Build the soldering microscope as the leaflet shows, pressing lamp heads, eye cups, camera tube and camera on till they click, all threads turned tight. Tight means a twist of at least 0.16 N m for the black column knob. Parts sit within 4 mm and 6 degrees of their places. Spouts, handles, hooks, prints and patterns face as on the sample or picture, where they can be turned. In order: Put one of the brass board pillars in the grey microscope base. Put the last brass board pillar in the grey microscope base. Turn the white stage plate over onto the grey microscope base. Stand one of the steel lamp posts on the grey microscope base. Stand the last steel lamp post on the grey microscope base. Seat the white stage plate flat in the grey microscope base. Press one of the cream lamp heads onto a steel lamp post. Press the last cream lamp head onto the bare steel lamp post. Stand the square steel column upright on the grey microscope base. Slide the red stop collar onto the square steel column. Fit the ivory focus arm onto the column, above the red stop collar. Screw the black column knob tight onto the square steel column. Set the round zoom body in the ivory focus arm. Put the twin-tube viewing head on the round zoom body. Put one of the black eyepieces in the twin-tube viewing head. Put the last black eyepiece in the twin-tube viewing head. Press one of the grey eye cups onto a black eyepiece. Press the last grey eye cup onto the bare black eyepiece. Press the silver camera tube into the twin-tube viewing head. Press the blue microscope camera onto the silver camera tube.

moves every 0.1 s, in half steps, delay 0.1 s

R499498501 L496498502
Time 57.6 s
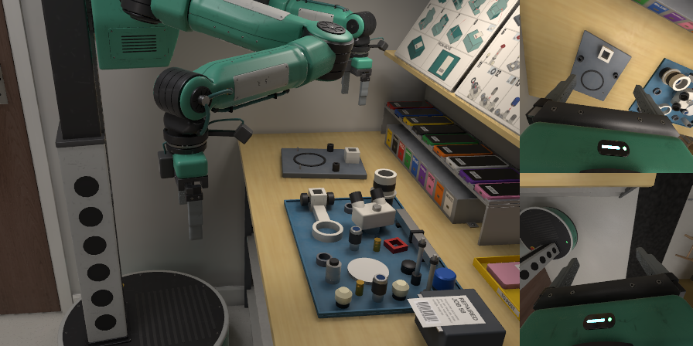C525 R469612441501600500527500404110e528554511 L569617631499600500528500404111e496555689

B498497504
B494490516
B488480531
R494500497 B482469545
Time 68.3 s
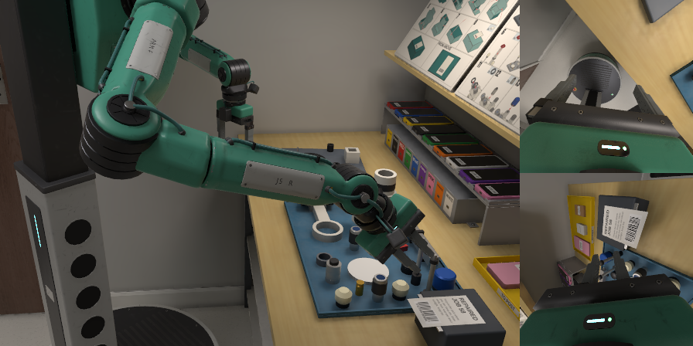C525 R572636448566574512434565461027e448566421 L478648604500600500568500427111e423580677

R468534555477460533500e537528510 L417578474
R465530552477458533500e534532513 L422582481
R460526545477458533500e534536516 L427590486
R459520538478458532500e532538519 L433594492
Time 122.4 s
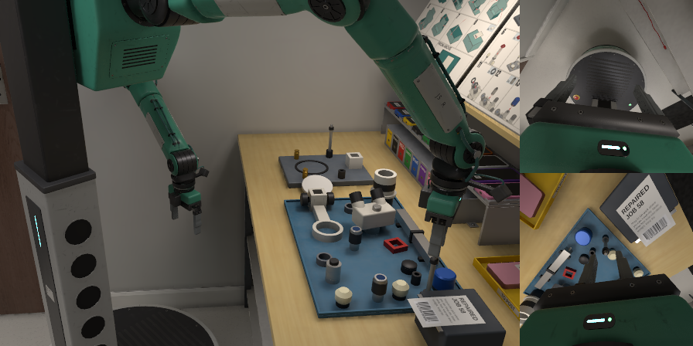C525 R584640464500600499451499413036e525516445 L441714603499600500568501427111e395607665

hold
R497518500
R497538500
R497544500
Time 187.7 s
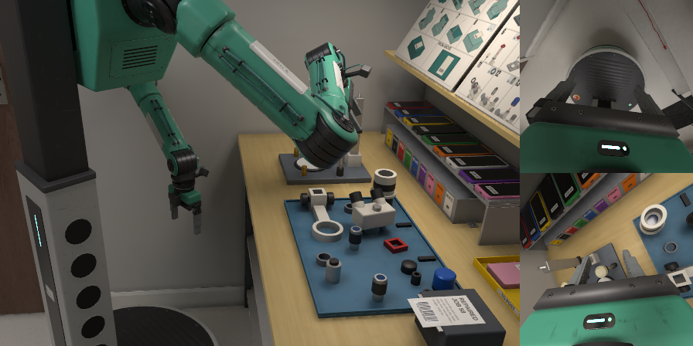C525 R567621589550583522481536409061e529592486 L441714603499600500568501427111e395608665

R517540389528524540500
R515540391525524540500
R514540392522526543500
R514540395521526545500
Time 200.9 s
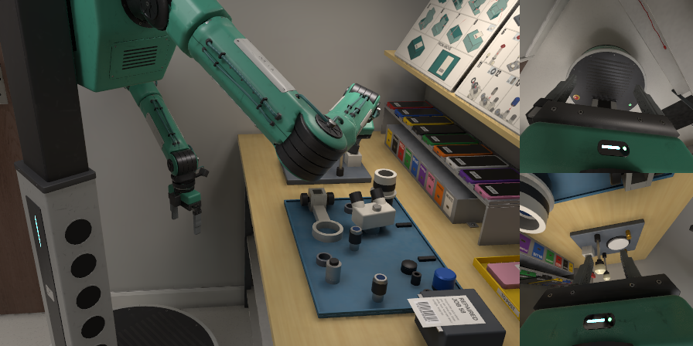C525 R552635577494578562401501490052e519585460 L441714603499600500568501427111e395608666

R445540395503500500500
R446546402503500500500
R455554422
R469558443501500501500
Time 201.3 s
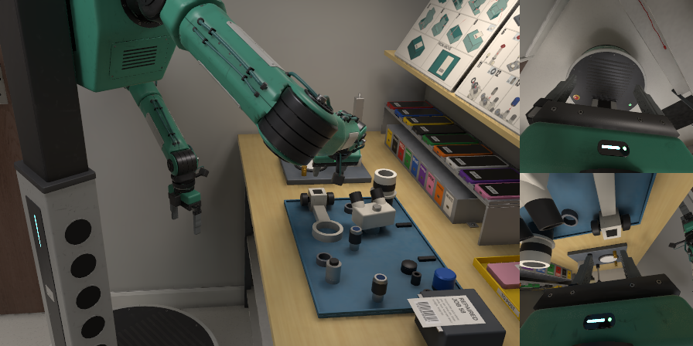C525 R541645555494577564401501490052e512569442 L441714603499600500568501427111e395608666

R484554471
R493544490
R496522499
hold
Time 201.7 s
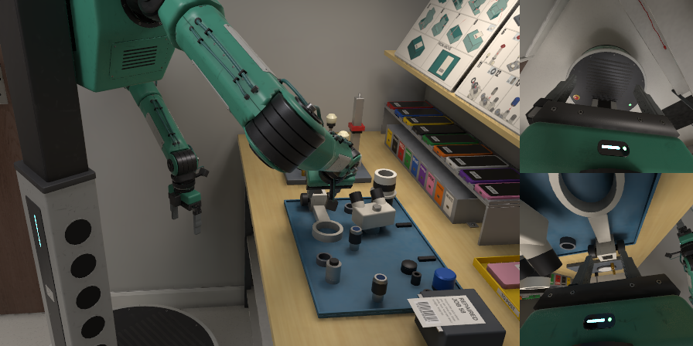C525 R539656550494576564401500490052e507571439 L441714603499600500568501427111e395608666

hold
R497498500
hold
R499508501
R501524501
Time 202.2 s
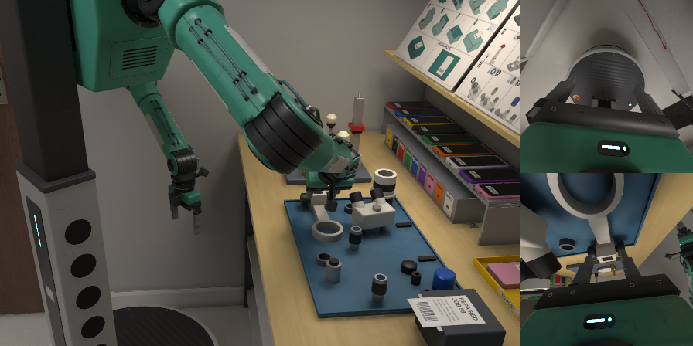C525 R539656550494576564401500490052e506571439 L441714603499600500568501427111e395608666

R500538500
R497548500
R497544500
R497534500
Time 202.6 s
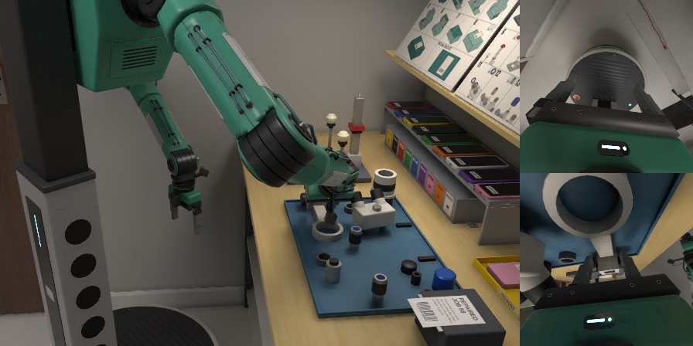C525 R539665550493576564401500490052e504578441 L441714603499600500568501427111e395608666

R497520500
hold
hold
R499498499500500500460
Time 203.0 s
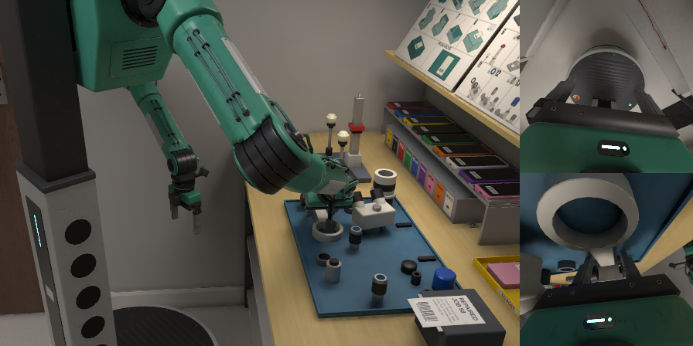C525 R539669550494576564401500490052e502583443 L441714603499600500568501427111e395608666

R499498499500500500460
R497498500500500500461
hold
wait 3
R497476500
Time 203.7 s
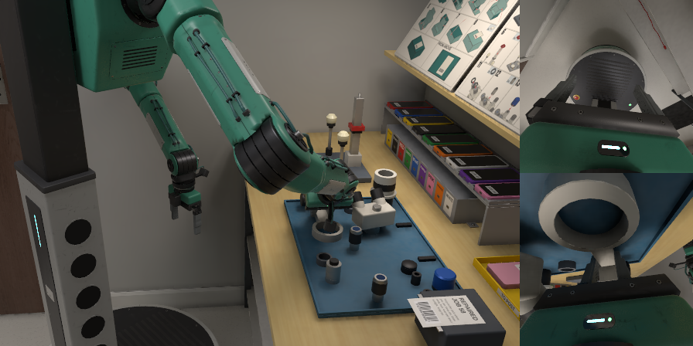C525 R539669550494576564401500490030e502582443 L441714603499600500568501427111e395608666

R494454503498496496500
R483440512498482482500
R468438519496468466500
R465446525496458458500
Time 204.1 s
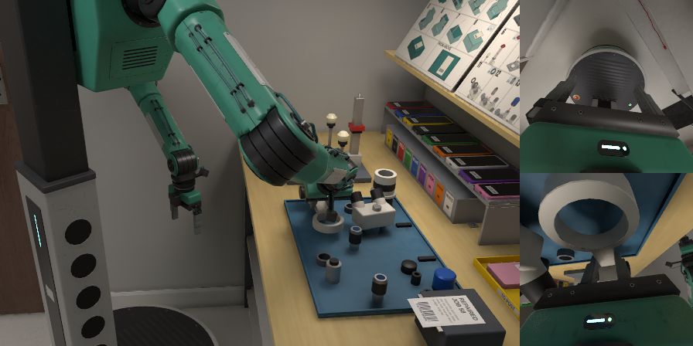C525 R538662551494578563401506484030e505577441 L441714603499600500568501427111e395608666

R471456528495454453500
R478460529495452453500
R481460532493452455500
R482462533490452455500
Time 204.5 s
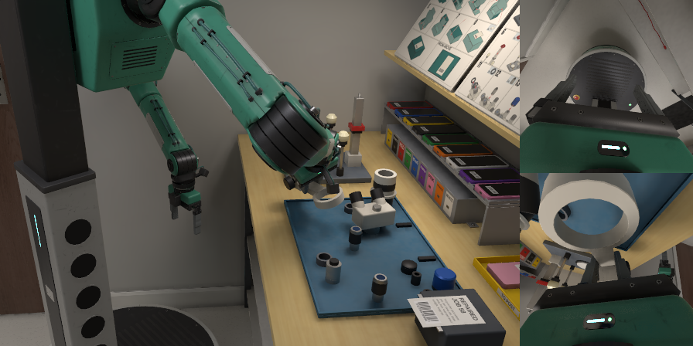C525 R532652557501581558420536452030e508572441 L441714603499600500568501427111e395608666

R484462534489450456500
R488460536489450456500
R491460536488450458500
R492460537486448459500
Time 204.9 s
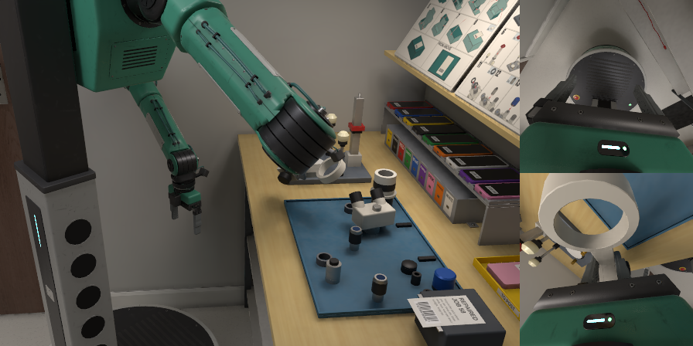C525 R529644564509584553459551425030e512575446 L441714603499600500568501427111e395608666

R494460538486448459500
R495460537485450461500
R498460537482450461500
R500460538481448462500
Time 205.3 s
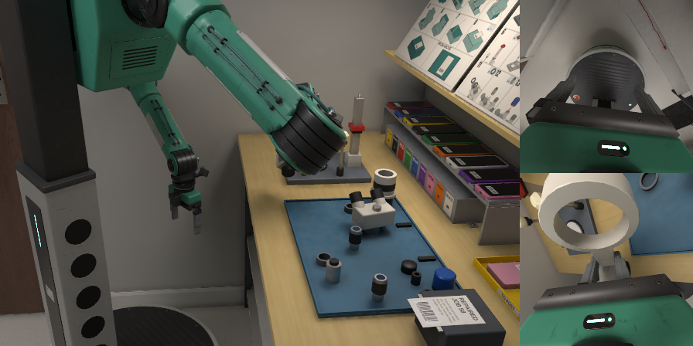C525 R528637572516586548507547412030e518579453 L441714603499600500568501427111e395608666

R500460538479446464500
R502462538479446464500
R505462538478448465500
R505460538475448465500
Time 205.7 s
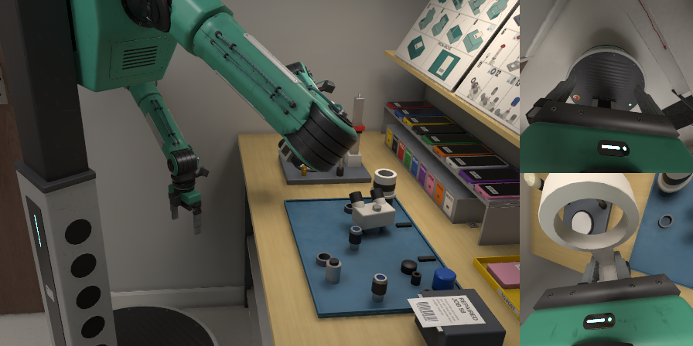C525 R529629580523588542552525418030e525582465 L441714603499600500568501427111e395608666

R508460538475448465500
R510462539474448467500e537494566
R508464538472448468500
R511462538471446470500
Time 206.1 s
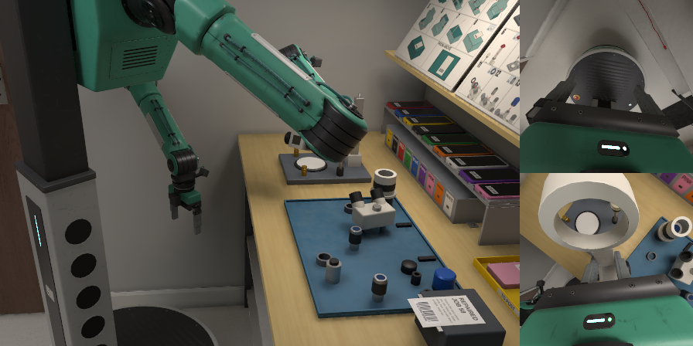C525 R531621589531588535583493444030e532583479 L441714603499600500568501427111e395608666

R512462536470446471500
R514462538470448471500
R517464538468448473500
R517464538465448473500
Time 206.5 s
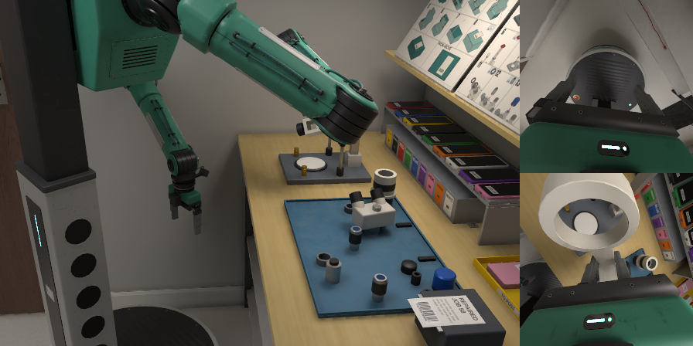C525 R535614597539587529592464486030e539580493 L441714603499600500568501427111e395608665

R517466538465448473500
R519466538465448475500
R521466536464450477500
R524466536461450477500
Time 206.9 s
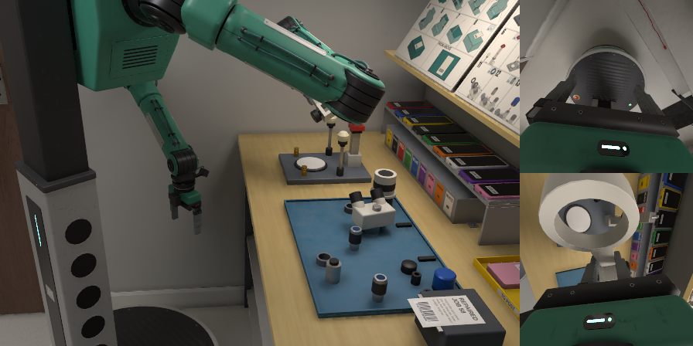C525 R540607606546586523579449533030e545573506 L441714603499600500568501427111e395608665

R525468538461450477500
R526470536460450478500
R528472535458450480500
R531474535457450481500
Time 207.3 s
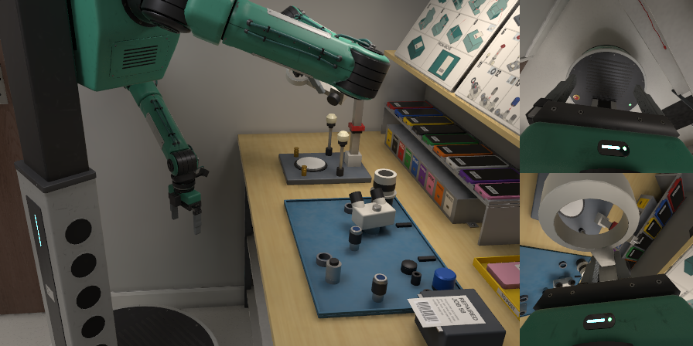C525 R546602614553583516550454573030e549565518 L441714603499600500568501427111e395608665

R533478534457450481500
R535482533457452481500e508452544
R539488531457454484500
R542504529463462487500
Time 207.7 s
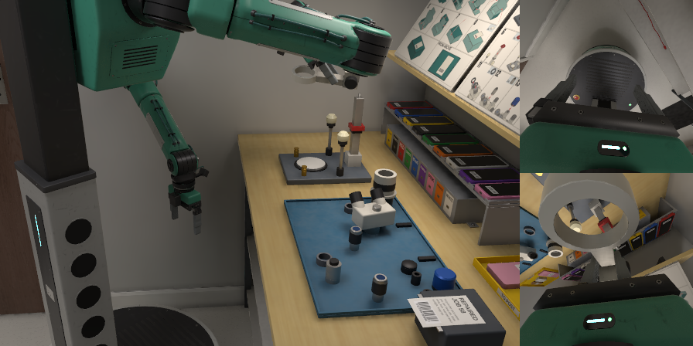C525 R554598621560579510513478597030e551555528 L441714603499600500568501427111e395608665

R537524524471472489500
R522536515484484493500
R506536503494494497500
R497522497
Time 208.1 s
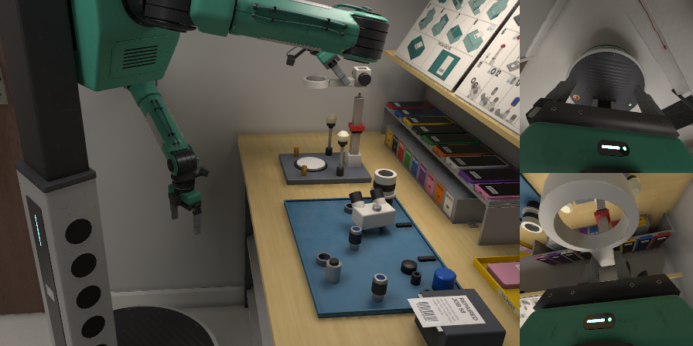C525 R562603627564577506490500600030e551552533 L441714603499600500568501427111e395608665

R494506497
hold
hold
hold
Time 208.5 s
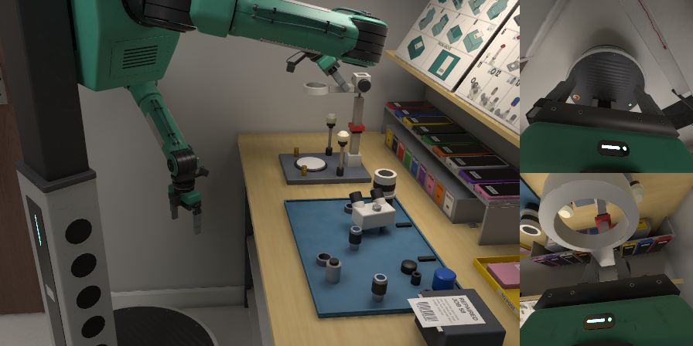C525 R562606627564577507490500599030e551553533 L441714603499600500568501427111e395608665

R496498499
R496502499500498500500
R496504499
R497506497
R497508497
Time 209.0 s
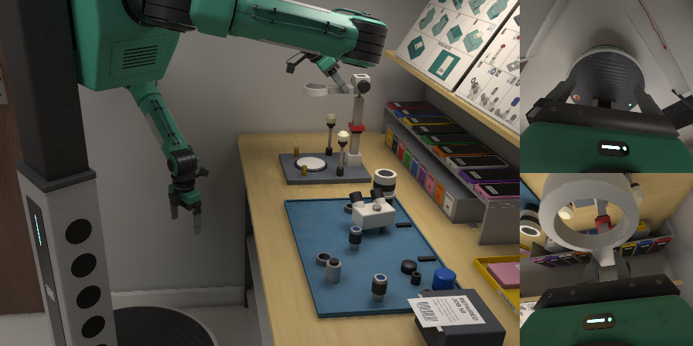C525 R562607627563577507489500599030e551554533 L441714603499600500568501427111e395608665

R497508500500500497500
R497506500
R496506499
R497506497
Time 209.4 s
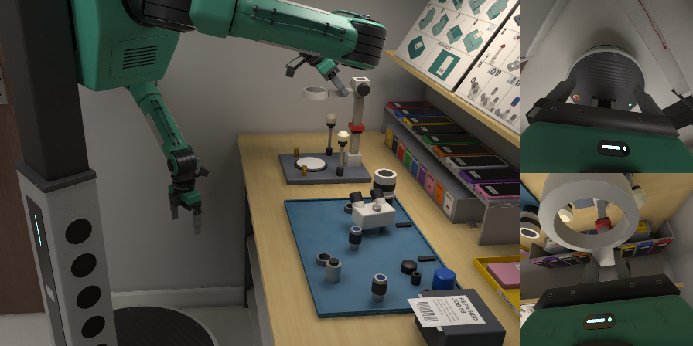C525 R562610627564576507489500599030e550555533 L441714603499600500568501427111e395608665

R499506499
R497508500
R496506499
hold
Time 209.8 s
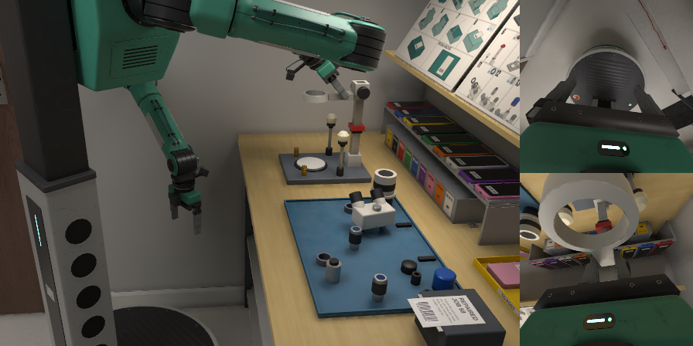C525 R562612627564576507489500599030e550556533 L441714603499600500568501427111e395608665

hold
R497496500
hold
R497500500
R496514499
R496530499
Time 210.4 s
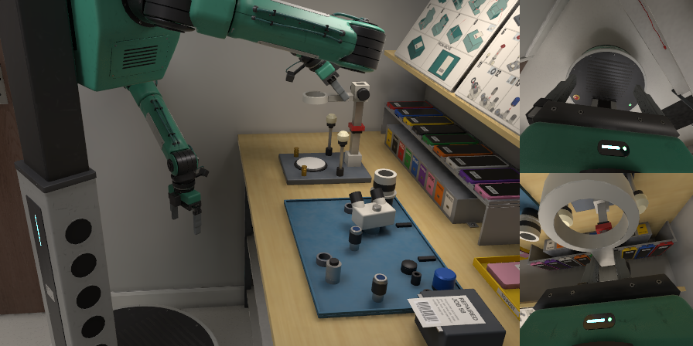C525 R562613627564576507489500599030e550557534 L441714603499600500568501427111e395608665

R496538499
R499540499
R497540500
R496540499
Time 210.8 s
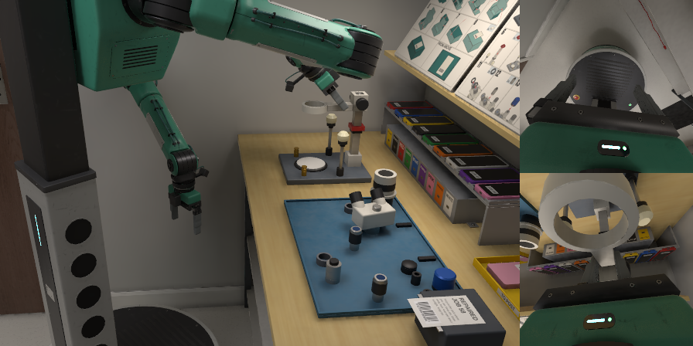C525 R562622627564576507489500599030e549561534 L441714603499600500568501427111e395608665

R497536500
R496528499
R497512497
hold
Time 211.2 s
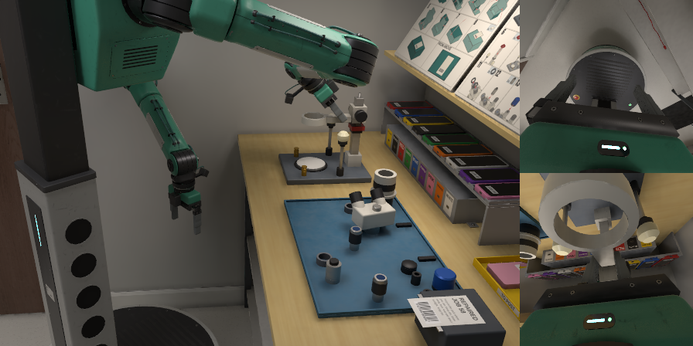C525 R562630627564576507489500599030e547565535 L441714603499600500568501427111e395608665

R497494500
R497494500
R497496500
R497502500
R496506499
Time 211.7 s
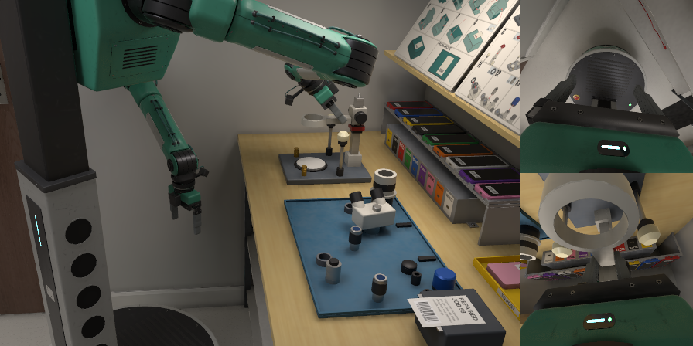C525 R562631627564576507489500599030e547565535 L441714603499600500568501427111e395608665

R497506497
R499506499
R499508499
R497512497
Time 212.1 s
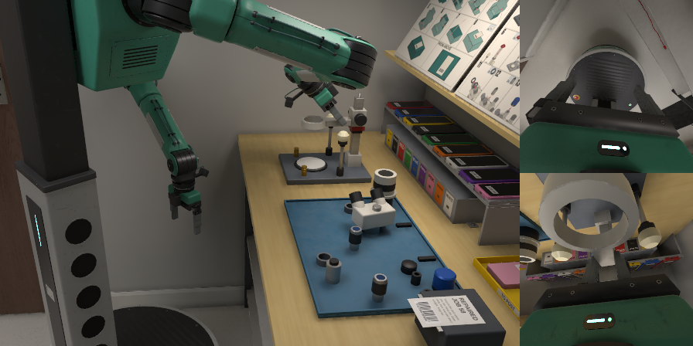C525 R562633627565576507489500599030e547566535 L441714603499600500568501427111e395608665

R499498499500500500500
hold
hold
R497498497499500501500
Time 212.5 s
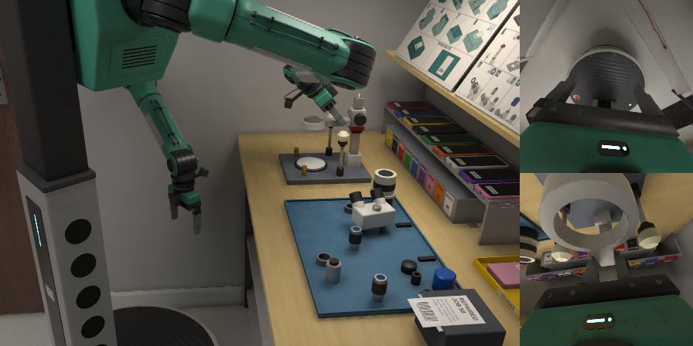C525 R562633627565576508489500599030e546566535 L441714603499600500568501427111e395608665

hold
hold
R499500499499500501511
hold
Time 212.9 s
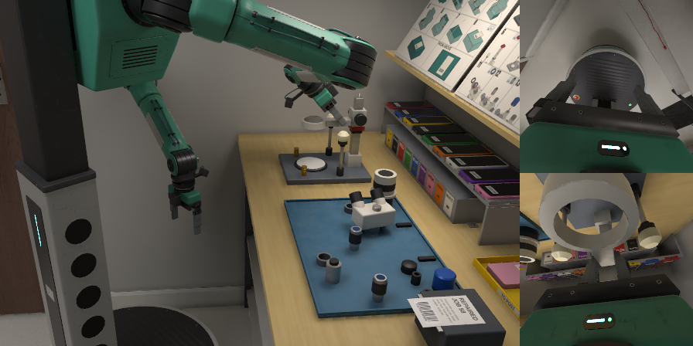C525 R562633627565576508489500599033e547566535 L441714603499600500568501427111e395608665

R496498499
R486484498
R474468495500500500513
R468460484501502501500
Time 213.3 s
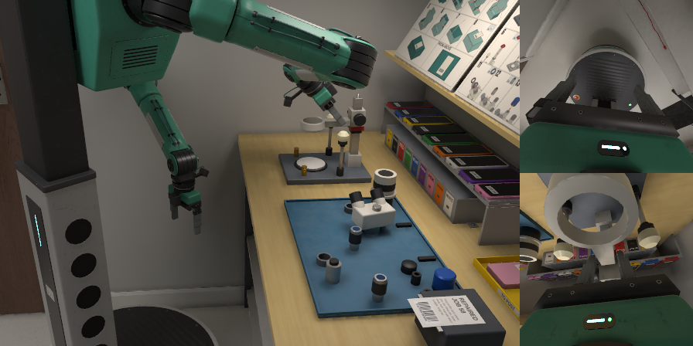C525 R560631626564576507489500599051e547566535 L441714603499600500568501427111e395608665

R471462464502504504500
R483474431504508507500
R499492400509512514500
R512506379510516518500
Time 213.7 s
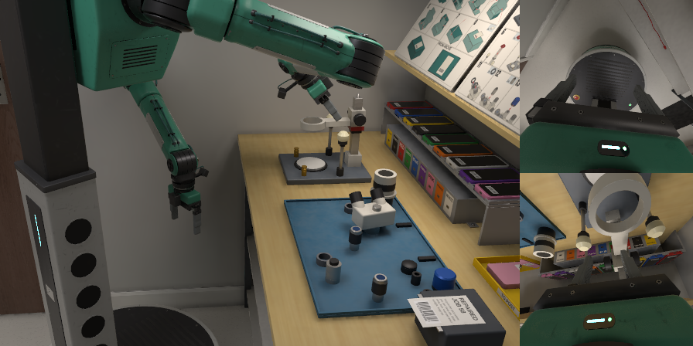C525 R556625616561579507493497600054e549563527 L441714603499600500568501427111e395608665

R519514372510520521500
R524520373510522521500
R524522373509522520500e487474374
R524524373509520520500e481462380
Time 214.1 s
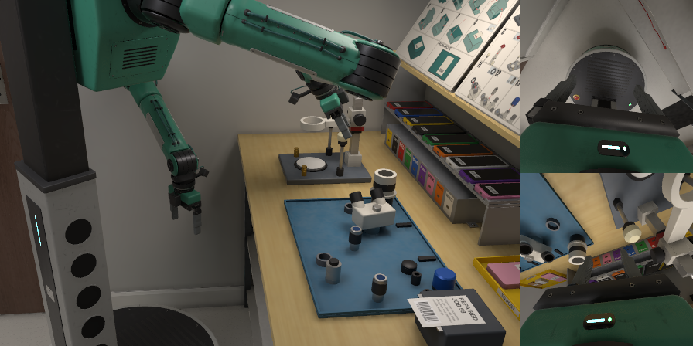C525 R560629588549587506509489599054e549561499 L441714603499600500568501427111e395608665

R524524373508522521500e474462388
R525524375508522521500
R525526375506522520500
R526526376505522521500
